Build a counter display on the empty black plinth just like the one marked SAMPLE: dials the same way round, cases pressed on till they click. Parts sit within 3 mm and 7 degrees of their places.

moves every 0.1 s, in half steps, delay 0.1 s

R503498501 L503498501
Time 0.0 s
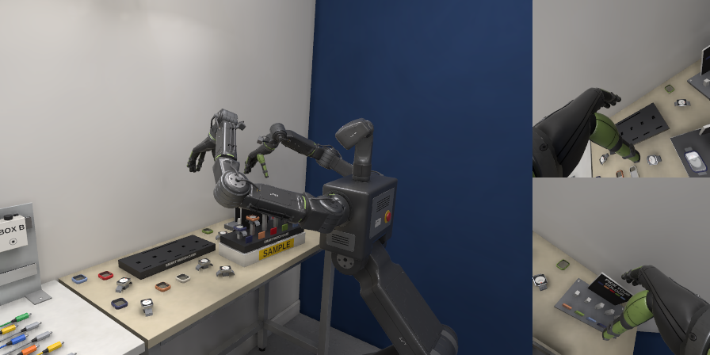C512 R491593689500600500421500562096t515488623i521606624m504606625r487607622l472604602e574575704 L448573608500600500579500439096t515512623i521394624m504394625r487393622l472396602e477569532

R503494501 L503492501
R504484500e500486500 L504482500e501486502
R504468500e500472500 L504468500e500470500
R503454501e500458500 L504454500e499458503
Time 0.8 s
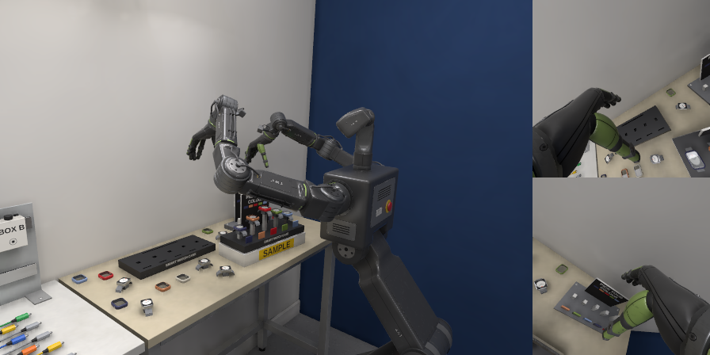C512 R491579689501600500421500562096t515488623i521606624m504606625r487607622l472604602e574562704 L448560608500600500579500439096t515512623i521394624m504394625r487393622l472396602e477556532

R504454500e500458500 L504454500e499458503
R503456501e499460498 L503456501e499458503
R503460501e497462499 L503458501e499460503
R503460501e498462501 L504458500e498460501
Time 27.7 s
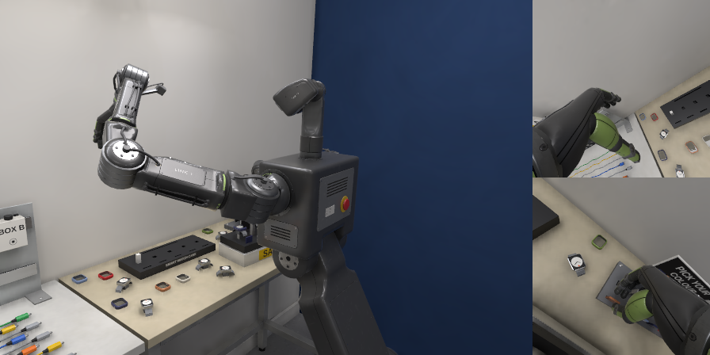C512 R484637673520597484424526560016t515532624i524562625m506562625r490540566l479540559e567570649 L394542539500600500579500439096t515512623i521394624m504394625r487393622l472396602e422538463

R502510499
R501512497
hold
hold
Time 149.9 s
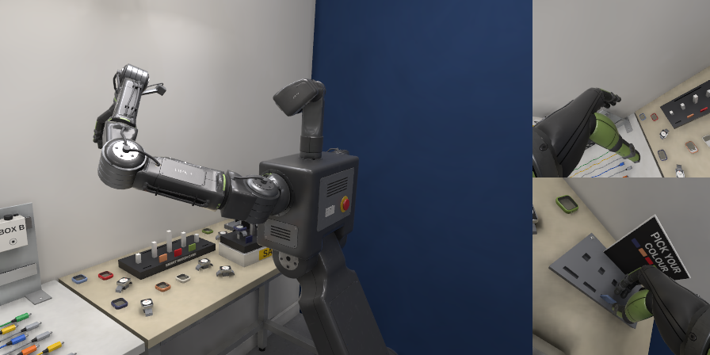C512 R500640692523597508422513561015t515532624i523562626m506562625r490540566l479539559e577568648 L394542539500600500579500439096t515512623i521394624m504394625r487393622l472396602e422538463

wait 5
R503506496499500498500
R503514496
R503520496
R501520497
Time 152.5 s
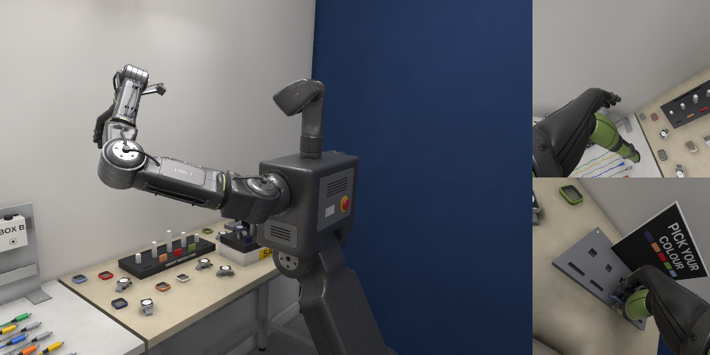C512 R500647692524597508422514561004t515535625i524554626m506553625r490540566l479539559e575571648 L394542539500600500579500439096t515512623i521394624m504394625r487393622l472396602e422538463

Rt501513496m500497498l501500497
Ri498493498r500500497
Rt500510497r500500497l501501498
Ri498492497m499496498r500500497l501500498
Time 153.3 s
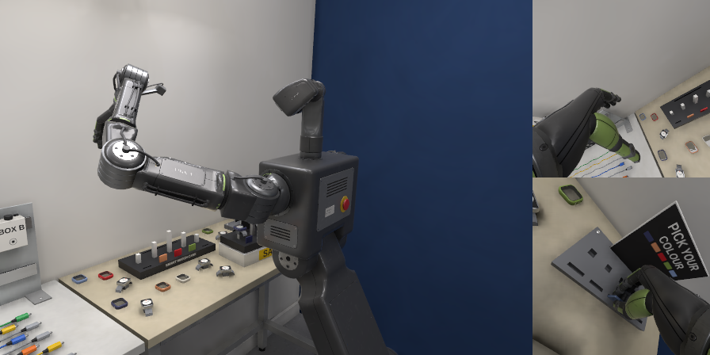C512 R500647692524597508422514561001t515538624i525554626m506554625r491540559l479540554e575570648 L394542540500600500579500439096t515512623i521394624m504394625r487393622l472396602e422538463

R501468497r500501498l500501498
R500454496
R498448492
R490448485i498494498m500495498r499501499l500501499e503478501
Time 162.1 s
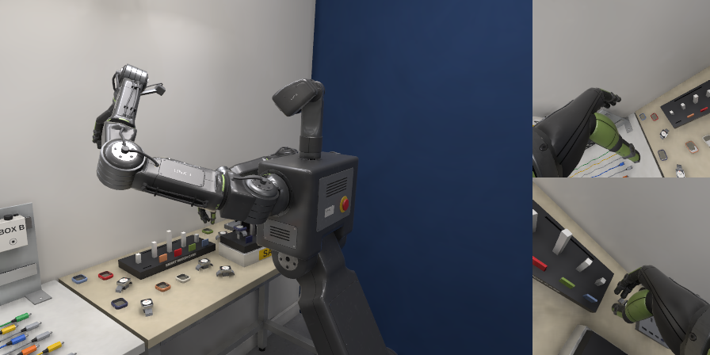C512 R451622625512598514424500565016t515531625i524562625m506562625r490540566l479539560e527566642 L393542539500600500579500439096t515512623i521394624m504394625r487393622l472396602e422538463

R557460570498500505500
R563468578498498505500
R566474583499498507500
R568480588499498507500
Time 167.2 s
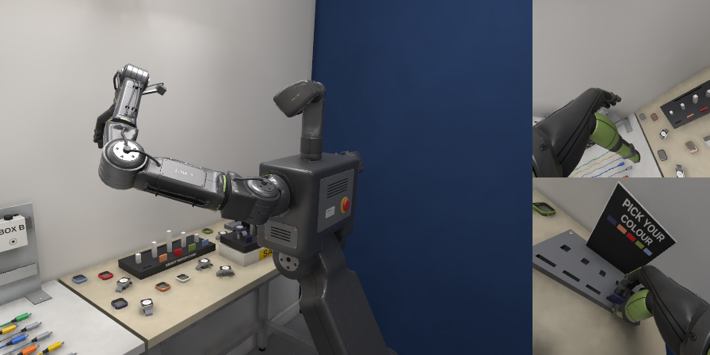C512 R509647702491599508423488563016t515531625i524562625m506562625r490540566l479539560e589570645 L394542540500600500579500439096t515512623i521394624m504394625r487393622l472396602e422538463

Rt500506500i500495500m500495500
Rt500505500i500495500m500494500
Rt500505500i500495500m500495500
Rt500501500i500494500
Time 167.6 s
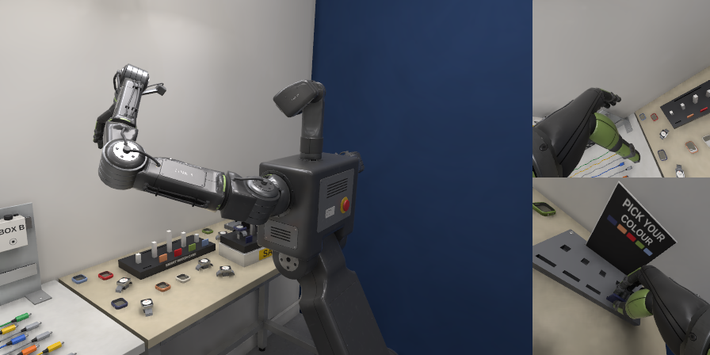C512 R509647702491599508423488563003t515538625i524556626m507555626r490540566l479539560e589570645 L394542540500600500579500439096t515512623i521394624m504394625r487393622l472396602e422538463

Rt501505498i499498499m500498498
Rt501510496i499497498m499497497r500500498l500500498
Rt501514495m499496497r500500497l501500497
Rt501512496i499496498r500500497
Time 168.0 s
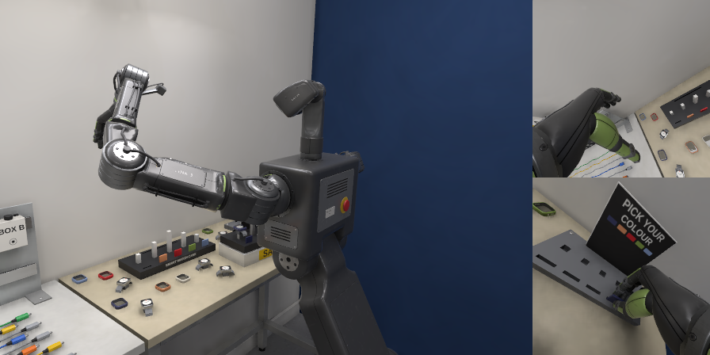C512 R509647702491599508423488563001t515539624i524555626m506555625r490540565l478539559e589570645 L394542540500600500579500439096t515512623i521394624m504394625r487393622l472396602e422538463

Ri498495498m500495498r500500497l501501497
Rt501510497r500500497
Rr500500497l500500498
R501496497r500500497l500500498
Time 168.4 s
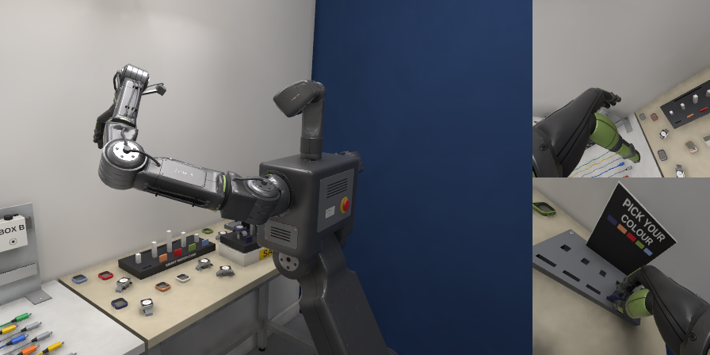C512 R509647702491599508423488563001t515539624i523555625m507555625r490540561l479540555e589570645 L394542540500600500579500439096t515512623i521394624m504394625r487393622l472396602e422538463

R501486497
R499472498r500501497l500501498
R498458496
R496446493
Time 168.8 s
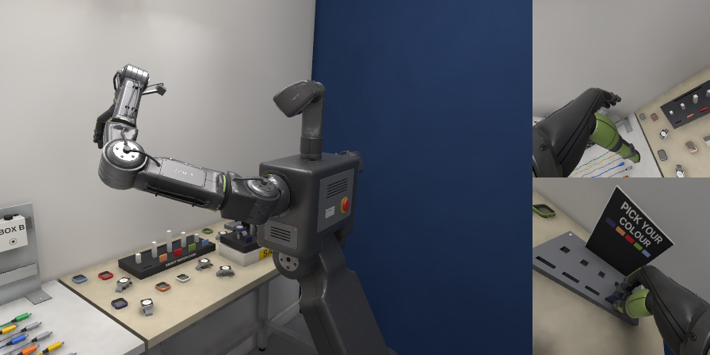C512 R508644702491599508423488563001t515539624i523555625m507555625r490541558l479540553e590569644 L394542540500600500579500439096t515512623i521394624m504394625r487393622l472396602e422538463

R491440482r499501499l500501499
R480440470
R466446452
R452450437r500502499l500500499
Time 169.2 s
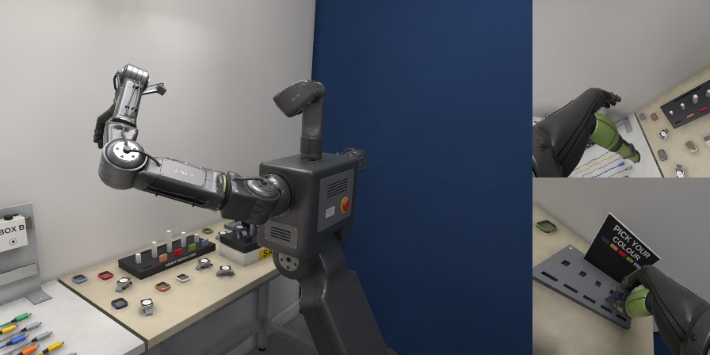C512 R505632698491599508423488563001t515539624i523555625m507555625r490541556l478542552e593566644 L394542540500600500579500439096t515512623i521394624m504394625r487393622l472396602e422538463

R442460422499500498500
R435470414
R433480411
R432486409
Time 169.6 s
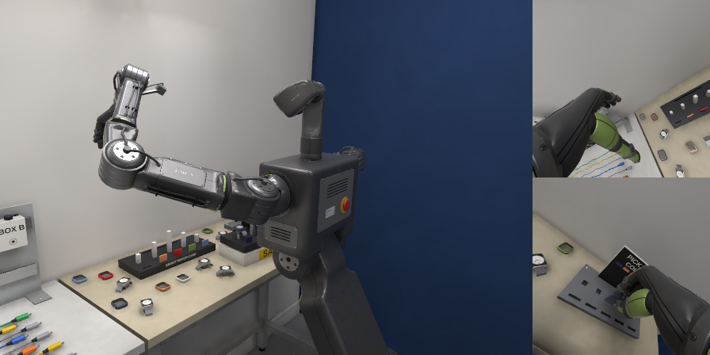C512 R492625681492599508423489563001t515539624i523555625m507555625r490543556l478542551e588566645 L394542539500600500579500439096t515512623i521394624m504394625r487393622l472396602e422538463

R432492409499502498500e439500518
R431494410
R430496408
R431500407497500499500
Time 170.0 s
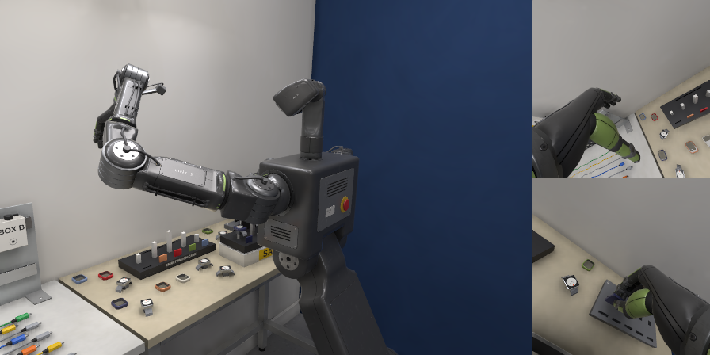C512 R477623662492599508424489564001t515539624i523555625m507555625r490543556l478542551e574567649 L394542540500600500579500439096t515512623i521394624m504394625r487393622l472396602e422538463

R432498409
R432498409
R432498409499500498500
R432498409
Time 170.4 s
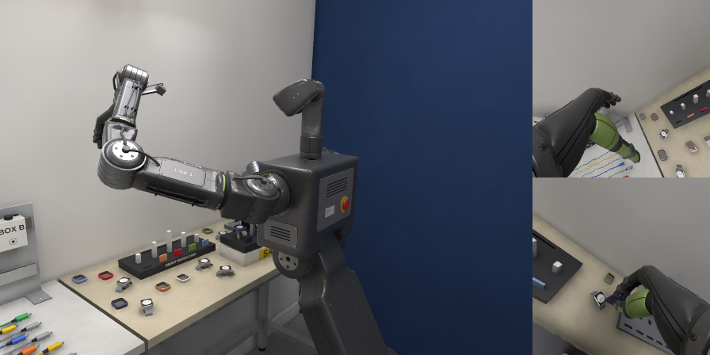C512 R462624643493600507424490564001t515539624i523555625m507555625r490543556l478542551e555570649 L394542539500600500579500439096t515512623i521394624m504394625r487393622l472396602e422538463

R432498409e393502481
R432498409500502500500
R431496410
R433498411
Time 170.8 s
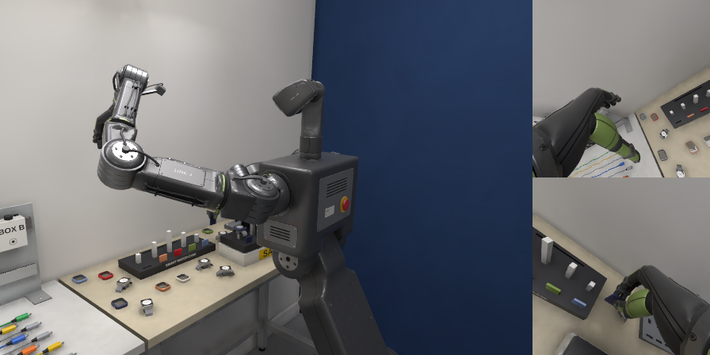C512 R447623624494600506424491565001t515539624i523555625m507555625r490543556l478542551e532571644 L394542539500600500579500439096t515512623i521394624m504394625r487393622l472396602e422538463

R433498411499500498500
R433498411
R433496411
R433498411498502501500
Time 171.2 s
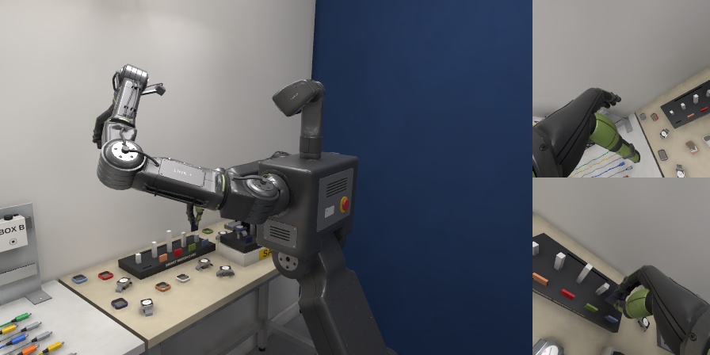C512 R432623604495600506424492565001t515539624i523555625m507555625r490543556l478542551e512571632 L393542539500600500579500439096t515512623i521394624m504394625r487393622l472396602e422538463

R433498411
R433502411
R434506412500500500500
R437512413
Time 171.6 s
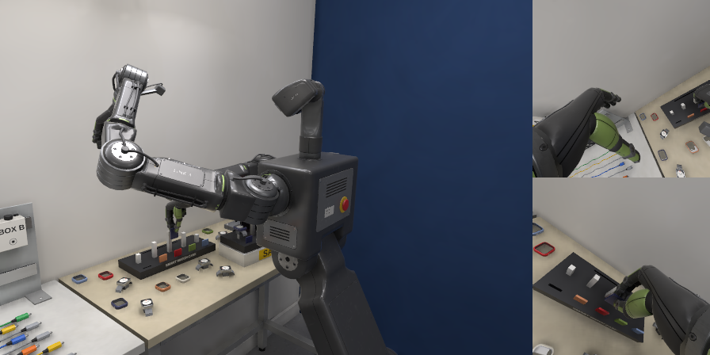C512 R417624585495600505425493566001t515539624i523555625m507555625r490543556l478542551e495572614 L393542539500600500579500439096t515512623i521394624m504394625r487393622l472396602e422538463

R443520421e453520405
R452528433
R465532455
R479532473
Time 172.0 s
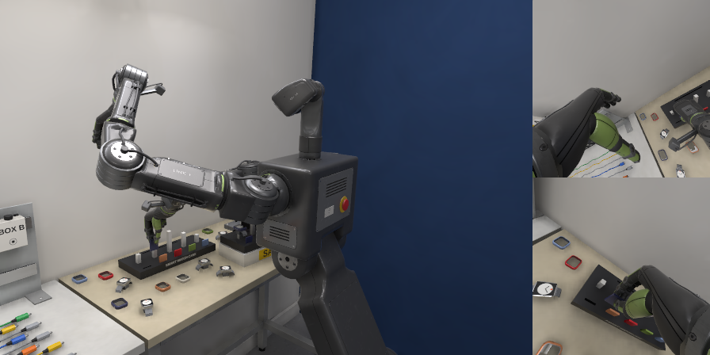C512 R404629569496600505425493566001t515539624i523555625m507555625r490543556l478542551e487576595 L393542539500600500579500439096t515512623i521394624m504394625r487393622l472396602e422538463

R490532485
R496532493
R499526498
R502518499
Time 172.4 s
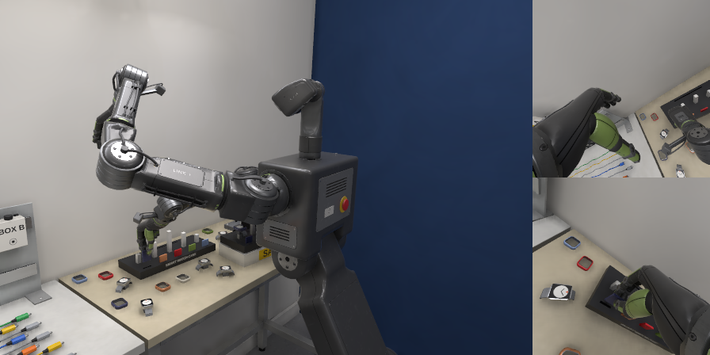C512 R402637566495600506425493566001t515539624i523555625m507555625r490543556l478542551e486579590 L394542539500600500579500439096t515512623i521394624m504394625r487393622l472396602e422538463

R504508500
R504500503500502500500
hold
hold
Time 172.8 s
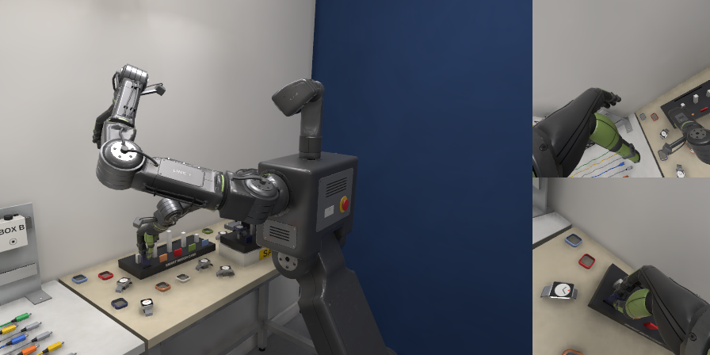C512 R402639566495600505425493566001t515539624i523555625m507555625r490543556l478542551e486580590 L393542539500600500579500439096t515512623i521394624m504394625r487393622l472396602e422538463

hold
hold
R505498502
R506498503
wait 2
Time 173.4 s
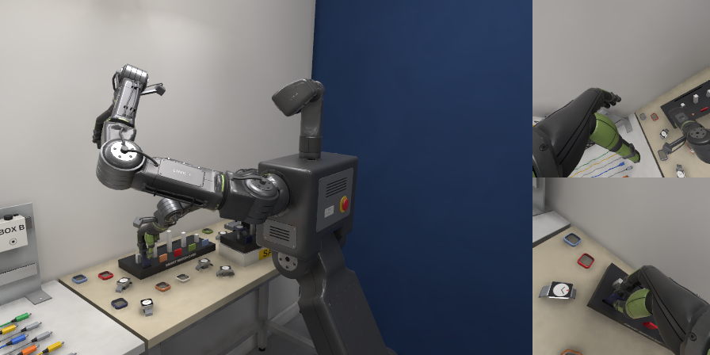C512 R402639566495600505425493566001t515539624i523555625m507555625r490543556l478542551e487580591 L393542539500600500579500439096t515512623i521394624m504394625r487393622l472396602e422538463

R504496500
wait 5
R502502499500496500500t500510496i500495498
R501508497500494500500
R502508499
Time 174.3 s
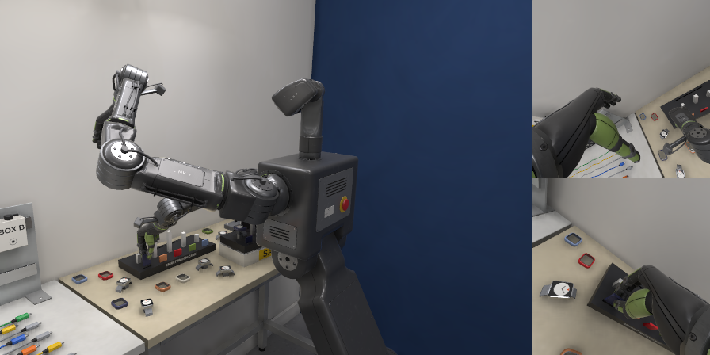C512 R402640566495600505424493564001t515539624i524554625m507555625r490543556l478542551e487580591 L393542539500600500579500439096t515512623i521394624m504394625r487393622l472396602e422538463

R503504501
R503502501
R504504500
R504504500
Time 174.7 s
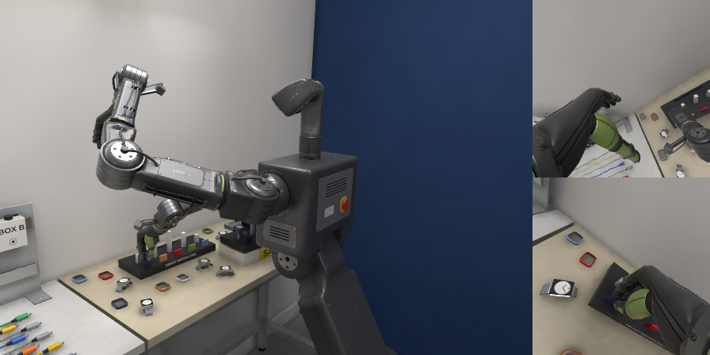C512 R402641566495600505424493564001t515539624i524554625m507555625r490543556l478542551e487581590 L393542539500600500579500439096t515512623i521394624m504394625r487393622l472396602e422538463

R504504500
hold
R502504499
hold
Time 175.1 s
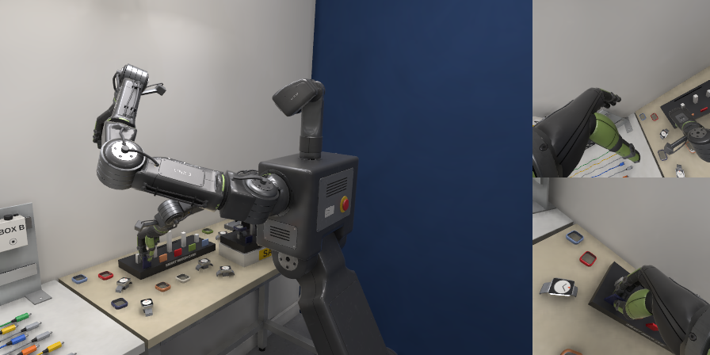C512 R402642566495600505424493564001t514539624i524554625m507555625r490543556l478542551e487581590 L394542539500600500579500439096t515512623i521394624m504394625r487393622l472396602e422538463

hold
R504496500
hold
R504498500
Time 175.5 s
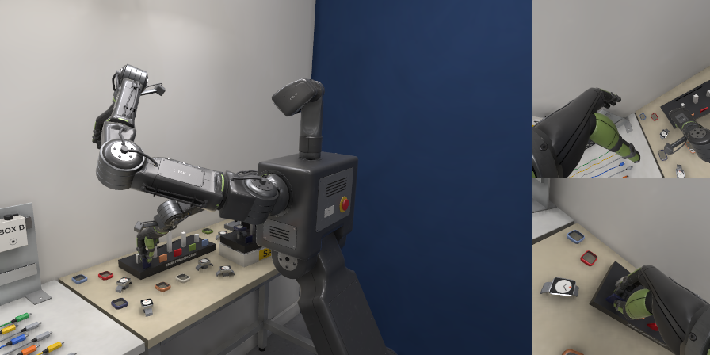C512 R402642566495600505424493564001t514539624i524555625m507555625r490543556l478542551e487581590 L393542539500600500579500439096t515512623i521394624m504394625r487393622l472396602e422538463

R503504501
R503512501
R504514500t502510497
R504510500
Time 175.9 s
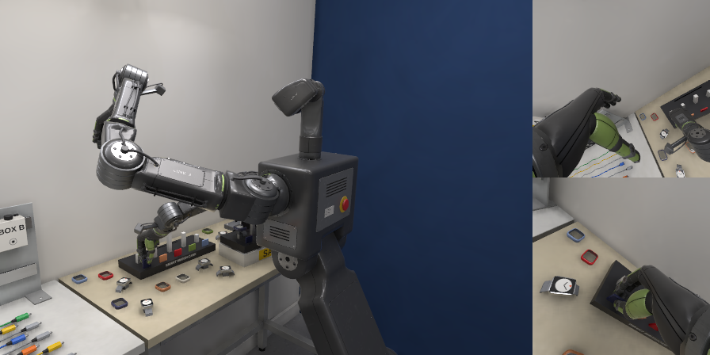C512 R402644566495600505424493564001t515539624i524555625m507555625r490543556l478542551e487582589 L393542539500600500579500439096t515512623i521394624m504394625r487393622l472396602e422538463

R502504499
hold
hold
Rt501508498i499497499m499496499
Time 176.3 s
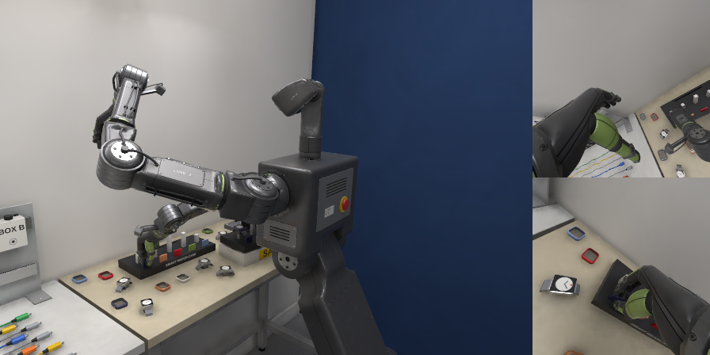C512 R402645566495600505424493564001t515539624i524555625m507555625r490543556l478542551e487583589 L394542539500600500579500439096t515512623i521394624m504394625r487393622l472396602e422538463

Rt500503500i500499500m500499500
R504498500t500499500i500501500m500501500
Rt500497500i500503500m500503500
Rt500495499i500505499m500505499
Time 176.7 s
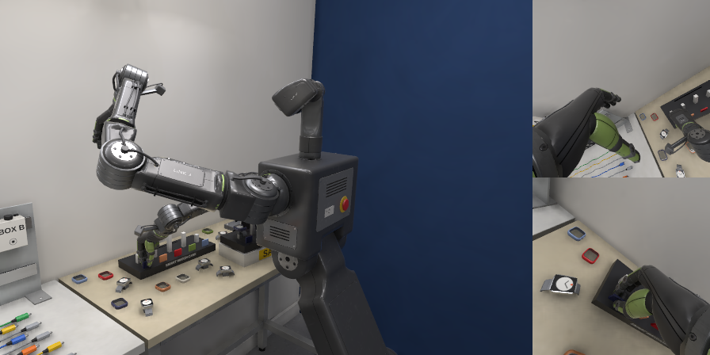C512 R402645566495600505424493564005t514537625i524557625m506557625r490543556l478542551e487583589 L393542539500600500579500439096t515512623i521394624m504394625r487393622l472396602e422538463

R503498501t501494500i500506500m500506500r500498504l500499504
Rl500499503
Rr500498507l501498505
Ri499500500r500500504l500500503
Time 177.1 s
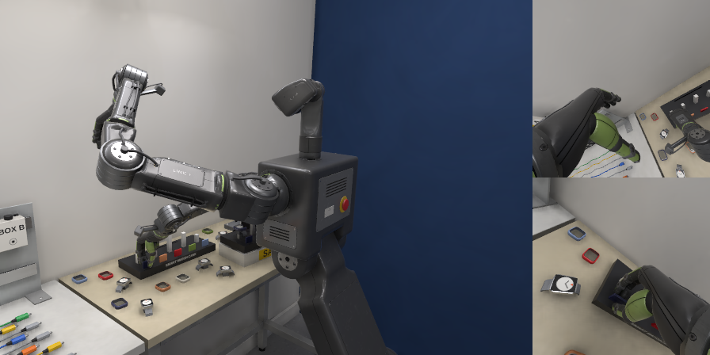C512 R402645566495600505424493564015t515532625i525562625m506562625r490541560l478540554e487583589 L393542539500600500579500439096t515512623i521394624m504394625r487393622l472396602e422538463

Ri499500500r500500504l500501503
Rr500500502l500500502
Rr500500502
Rr500500502
Rl501500501
Rr500499501 Lr500502500
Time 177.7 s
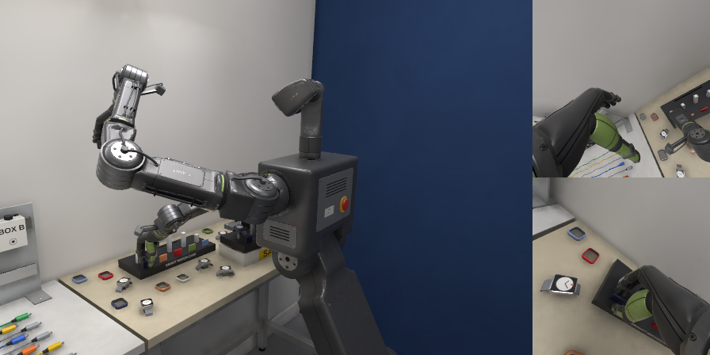C512 R402645566495600505424493564016t515531625i524562625m506562625r490541566l478540558e487583589 L393542539500600500579500439096t515512623i521394624m504394625r487393622l472396602e422538463

Li501500500m501500500r500520501l501508504
Rl500499501 Li502500500r501551487l503537506
Li502500500m502500500r502562457l507561486
Lr502541448l506553460
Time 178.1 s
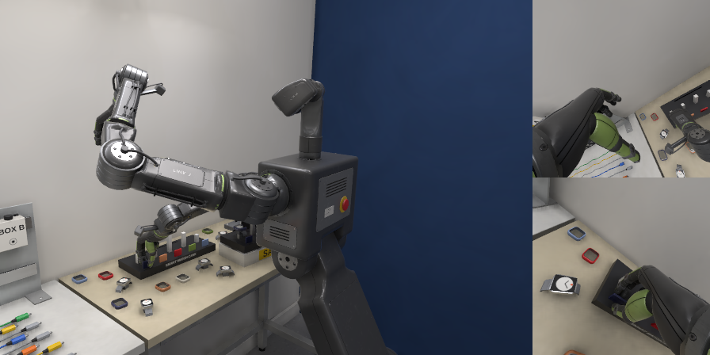C512 R402645566495600505424493564016t515531625i524562625m506562625r490540566l478539559e487583589 L393542539500600500579500439096t515512623i523395624m505394625r488447606l475436607e422538463

Lr502514463l504526456
Lr501501487l500503475
Ll500500492
R503496501 L503500501t500495501i501507501m500506500r500499496l500499495
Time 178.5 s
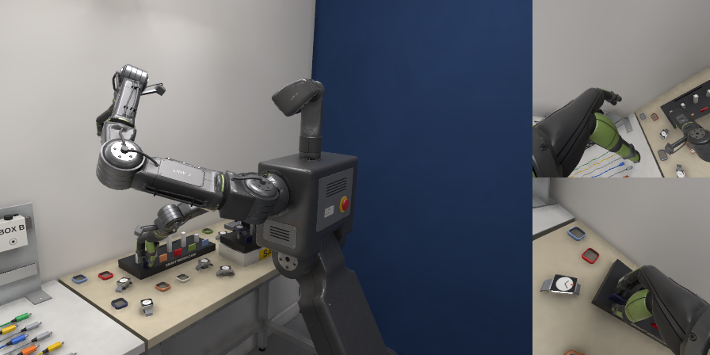C512 R402645566495600505424493564016t515531625i524562625m506562625r490540566l478539559e487583589 L393542539500600500579500439096t515512623i523394624m506394625r490460570l478461564e422538463

R504486500 L500516504500504500500t500488501i500515501m500512500
R504476500 L495536507500510500500t500487501i500514501m500512500
R504466503 L491560509500516500500t500487500i500511500m500512500
R505456506 L490582512500522500500t500488500i500511500m500512500
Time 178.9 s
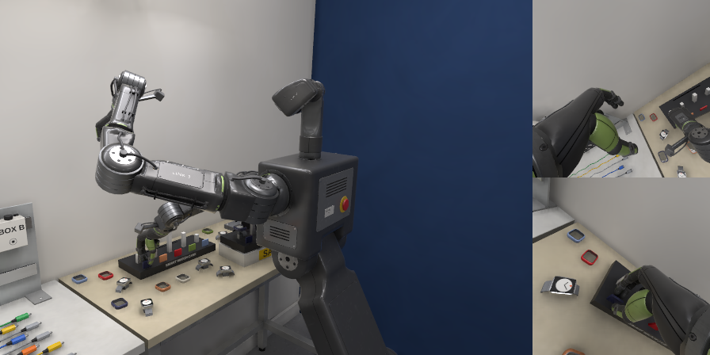C512 R402641566495600505424493564016t515531625i524562625m506562625r490540566l478539559e487581590 L392550540501600500575500434074t515498624i523411626m506408625r490459566l478461560e421542461

R515450517501500502500 L491598509500530500500t500493500i500499500m500507500
R528446533502498504500e513482552 L495606507500536500500t500488500i500505500m500505500r500500499l501500499e505552466
R544446554502498504500 L498608505500540500500t500496500m500504500r500501500l501500500e505550466
R557446570504500503500 L503608505500542500500t501486499i500508499m500508499r500500499l500500499e507546469
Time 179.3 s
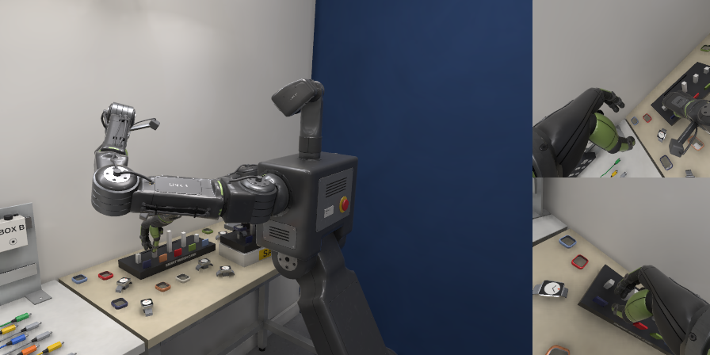C512 R407631572493600506423491564016t515531625i524562625m506562625r490540566l478539559e490576602 L390572542501600500556499417054t515486624i523417626m506417625r490460565l479461559e421553455

R563450578505500504500 L502608504502542499500t500502500i500501500m500502500r500500501l500500501
R565458581505498504500 L503610501502544499500l500500501
R565458581505498504500 L502608499501544502500t499506500l501500500
R566460583505500504500 L502610499501544502500
